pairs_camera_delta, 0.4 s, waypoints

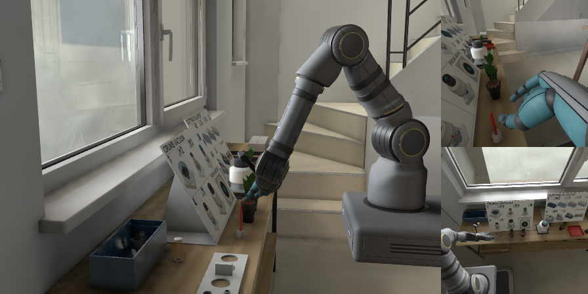R 87 132 1289, -52 58 62, 70 -13 71, 15, tips 13 20 105, 13 59 105, 5 37 62. Base. Camera 487, 0 -98 -18

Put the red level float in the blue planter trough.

position x=-28 y=+36 z=+30 rotation rx=+0.0 ry=-0.5 rz=-0.1 grip=-1 thumb thumb_x=+0 thumb_y=+0 thumb_z=+0 index index_x=-1 index_y=+0 index_z=+0 middle middle_x=+0 middle_y=+1 middle_z=+0 | base forward=+0 left=+0 turn_left=+0.0
